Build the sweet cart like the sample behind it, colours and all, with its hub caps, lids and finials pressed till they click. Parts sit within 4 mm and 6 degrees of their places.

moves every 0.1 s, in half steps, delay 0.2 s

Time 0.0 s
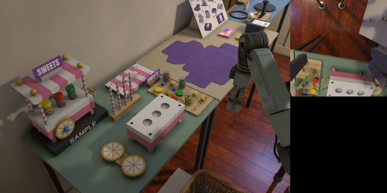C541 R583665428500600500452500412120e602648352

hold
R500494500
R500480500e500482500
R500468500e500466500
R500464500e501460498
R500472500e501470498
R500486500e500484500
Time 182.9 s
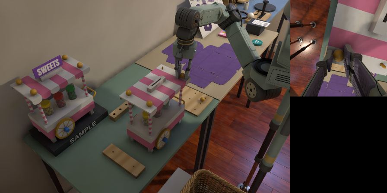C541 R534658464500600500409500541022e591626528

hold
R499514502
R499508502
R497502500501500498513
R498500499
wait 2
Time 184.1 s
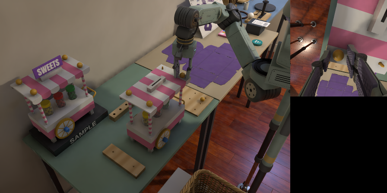C541 R534655464500600500409500541035e591625527

R536476536493492500500
R554502551491488499500
R562536557490484500500
R565566557490480500500e579574555
R560588551493478500500e598560541
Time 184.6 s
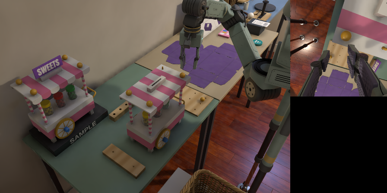C541 R545653474500600494406502533038e601633535

R553598543493478500500e606546527
R546604538493478500500e606542517
R540602536493480503500e603536505
R537602537493480503500e587556506
R538604540493480503500e572586510
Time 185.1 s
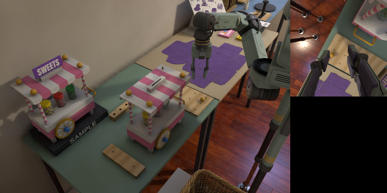C541 R559679486501599487401503513038e629647543

R536602543493480503500e574574499
R533598546493482503500e577562489
R529590545496486502500e565564488
R521580540496490502500e548564488
R512560524
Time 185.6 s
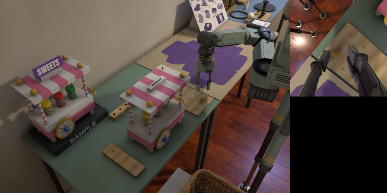C541 R568707498501598480400500495038e649667542

R503538510
R499518502
hold
hold
hold
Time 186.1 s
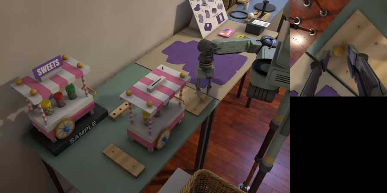C541 R570717501501598479400500493038e653674541

R500516500
R502532501500498500500
R500536503
R500534500500500500462
R500522500
R500508500
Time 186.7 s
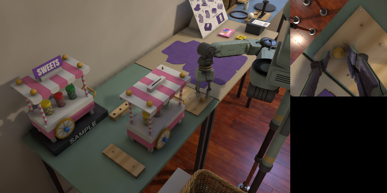C541 R570723502502598479400500493038e654678540

hold
R500500500
hold
hold
R500486500
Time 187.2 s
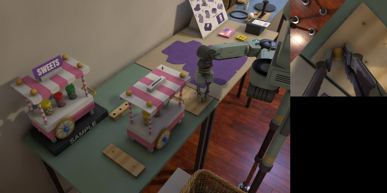C541 R570725502502598479400500493023e654679540

R498468499
R491440496
R483416493
R469402488
R456394483
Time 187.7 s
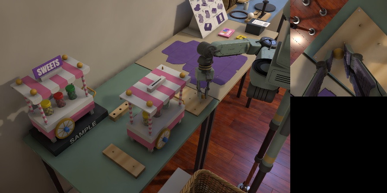C541 R568715501501598480400500493023e651672542

R447396481
R442396481
R443400483
R439400485e427428492
R436404486e427428484
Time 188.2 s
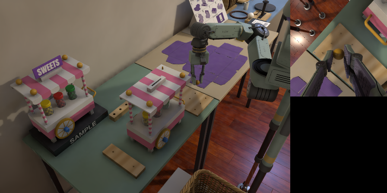C541 R556687496502598480400500493023e631653544

R432402485
R427408482
R420418477
R413426470
R411440463
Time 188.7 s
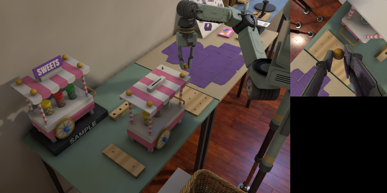C541 R537661492502598479400500493023e609635538

R413460460
R427482462e434474462
R450502474
R477516488
R492514497
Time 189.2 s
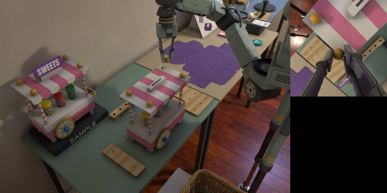C541 R516649482502598479400501492023e589627528

hold
hold
hold
R499504502
R499508502
R499512502
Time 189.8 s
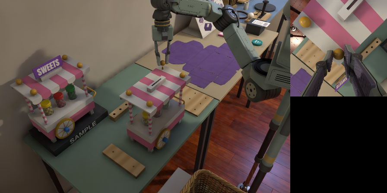C541 R514652481502598479400500493023e589628528

R500514503
R502514501
R500512500
R500512500
R500512500
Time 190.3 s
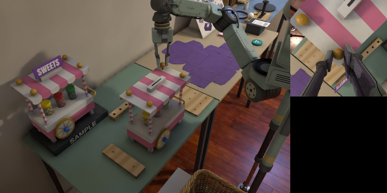C541 R514655481502598479400500493023e589629529

R500512500
R500512500
R499518502
R499522502
hold
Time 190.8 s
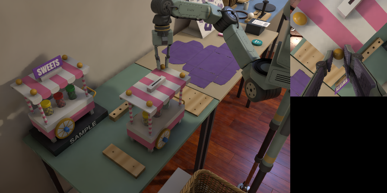C541 R514657481501598479400500493023e589630530

hold
hold
R499508502
R499502502501500498512
R500500500
R500500500
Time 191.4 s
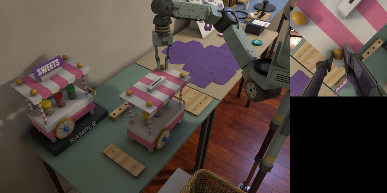C541 R514658482501598479400500493022e589631530

hold
R498500499
R498488499
R499474502
R499466509
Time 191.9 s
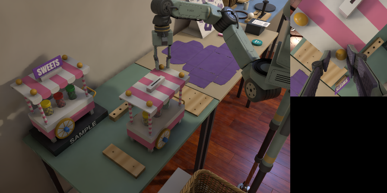C541 R514657481502598479400500493035e589630530

R496468519500502500500
R488490543502506501500
R484518570502510501500
R484546587499516502500
R486562594499522502489e533530529
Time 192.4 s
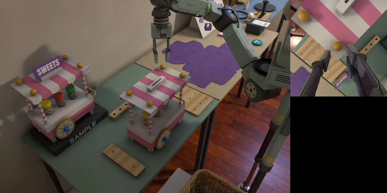C541 R512652488501598480400500496035e590630530

R492572593500528500500
R498578588502532501500
R503582581499534502500
R504584580499538502500
R501584580497542500500
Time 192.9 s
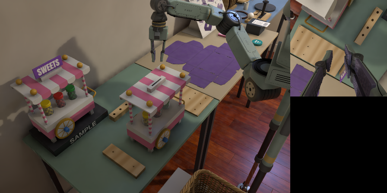C541 R510670513495598479402499520024e599640538

R496584584497542500500
R486580584496538502500
R479574581496532502500
R477574570499524502500
R476572557500516500500
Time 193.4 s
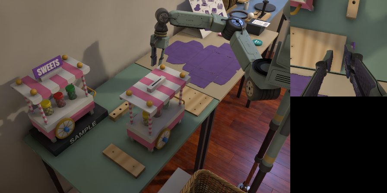C541 R508693535487597479416500554024e605651543

R484558533502508501500
R493538510
R500516500
hold
hold
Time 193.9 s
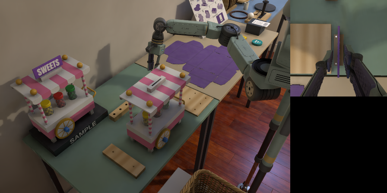C541 R504708546484597480422500563024e603658544

hold
R500512500
R500524500498502499500
R500540500
R500548500499500502500
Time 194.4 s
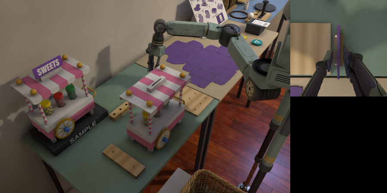C541 R505710546484597480422500563024e603659545

R500542500
R500530500500500500476
R500516500
R500506500
hold
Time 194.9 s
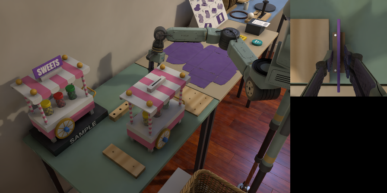C541 R504720545484597479422500563018e604664545

hold
hold
hold
hold
R500484500
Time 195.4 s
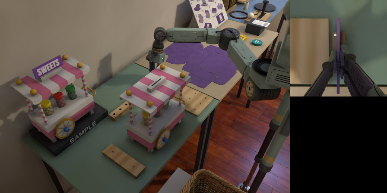C541 R504720546484597479422500563004e604664545

R501468498
R500462490
R500464476
R499452450
R498438427
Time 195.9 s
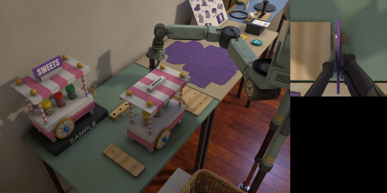C541 R504713543484597480422500563004e604660545

R494426412
R490420409
R487416409
R484412412
R482406416
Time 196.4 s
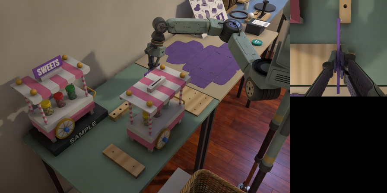C541 R503693520484597480423500563004e601648542

R479406420e453470476
R480404422
R482408423e451470469
R488406415e447472467
R495414408e457466464
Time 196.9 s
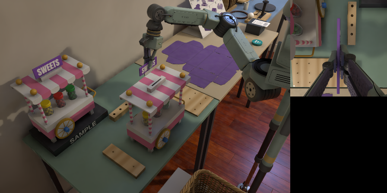C541 R498667498484597480422500563004e590637534

R507428401e466466465
R517436394e462480467
R526448388e466482468
R531462392e462490470
R534474399e464494474
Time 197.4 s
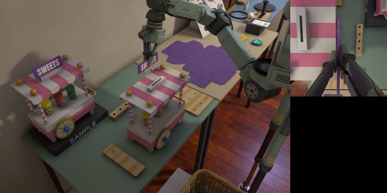C541 R500647470483597480423500563004e579630525

R529486415
R519498447
R510506473
hold
hold
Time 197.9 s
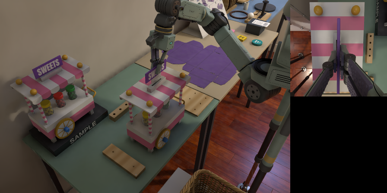C541 R507644451484597480423500563004e574628520

R500500500
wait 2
R500504500
R500508500
R500510500
R500510500
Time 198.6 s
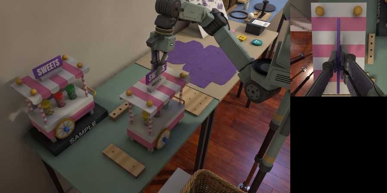C541 R507645451484597480422500563004e574628520

R500510500
R499510502
R499510502
R500512500
R500512500
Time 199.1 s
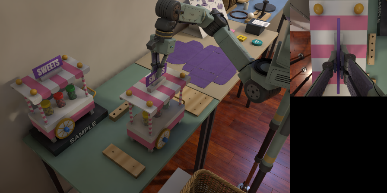C541 R507648451484596479422500563004e574629521

R500510500
R500510500
R500510500
hold
hold
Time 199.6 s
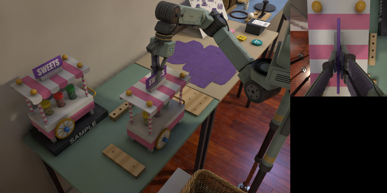C541 R507651451484597480422500563004e574631522

R500500500
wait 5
R500500500502500501516
hold
hold
hold
hold
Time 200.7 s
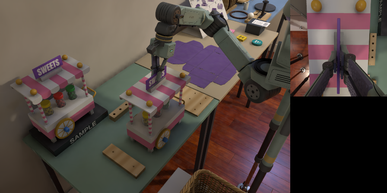C541 R507651451483597480422499563004e574631522

hold
hold
hold
R500494500
R500480500
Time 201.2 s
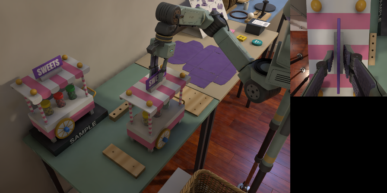C541 R507651451483597480422499563022e574631522

R501464498
R501450498
R504448508500500500540
R515454523500500500540
R536472546500500500540
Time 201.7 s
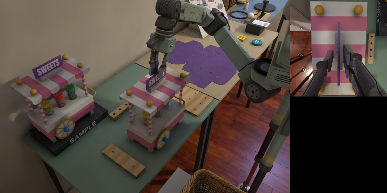C541 R507642451483597480422499563022e574626519

R558486567500500500540
R576500579500500500540
R588514576500500497534
R593526570
R594538565
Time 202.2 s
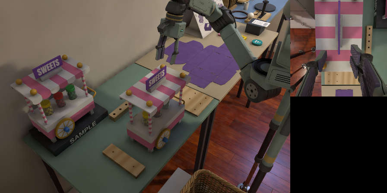C541 R521637467483596480423499563059e590630531

R588542566e604540543
R576540569e618522528
R557530561e601512514
R539518545e566512508
R520506524e529510504
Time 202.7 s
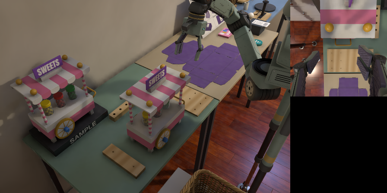C541 R544647485483596480423500563079e618640541

R507502510
hold
hold
hold
hold
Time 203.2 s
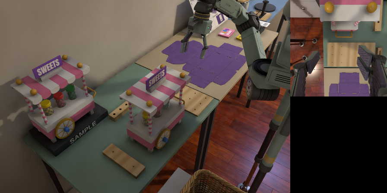C541 R548648490484597480422500563080e621641541

hold
hold
hold
hold
hold
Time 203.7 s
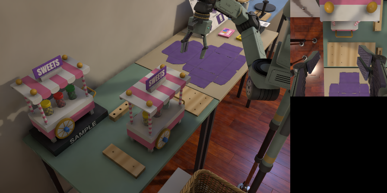C541 R548648490484597480423500563080e621641541

hold
hold
hold
hold
hold
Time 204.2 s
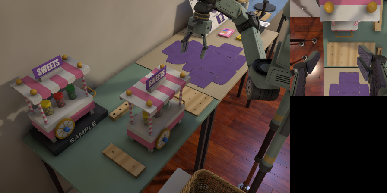C541 R548648490484597480423500563080e621641541

done
